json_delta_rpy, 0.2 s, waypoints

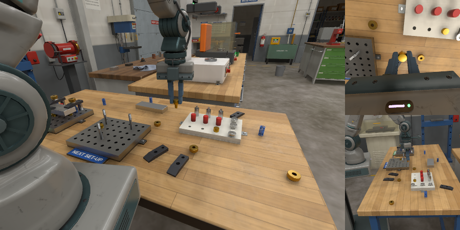R 452 -175 143, 1 -1 -100, -8 -100 1, 18. Base. Camera -71 -238 342, 89 13 -44, 13 -99 -3

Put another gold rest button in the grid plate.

{"arm": {"position": {"x": -12.0, "y": 53.2, "z": 8.9}, "rotation": {"roll": 0.2, "pitch": 0.1, "yaw": 0.0}, "grip": 0.00}}
